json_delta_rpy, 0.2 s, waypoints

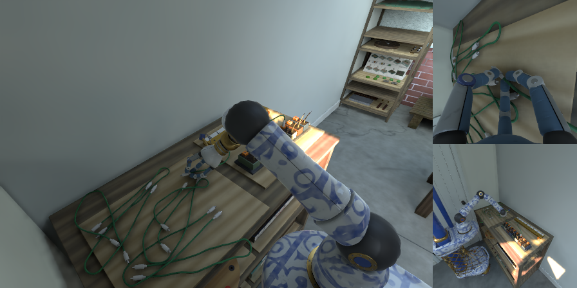R 628 0 879, 45 59 -67, -40 -53 -75, 11, tips 0 -20 147, 9 5 146, -8 5 147. Base. Camera 95 378 1537, 56 -54 -63, -71 -70 -3

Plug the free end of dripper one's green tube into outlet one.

{"arm": {"position": {"x": -0.5, "y": 0.6, "z": 0.1}, "rotation": {"roll": -0.3, "pitch": 0.3, "yaw": 0.6}, "grip": 0.06, "thumb": {"thumb_x": 0.0, "thumb_y": 3.0, "thumb_z": -0.5}, "index": {"index_x": 0.1, "index_y": -0.1, "index_z": -0.1}, "middle": {"middle_x": 0.1, "middle_y": -0.3, "middle_z": -0.1}}, "base": {"forward": 0.1, "left": 0.0, "turn_left": 0.0}}
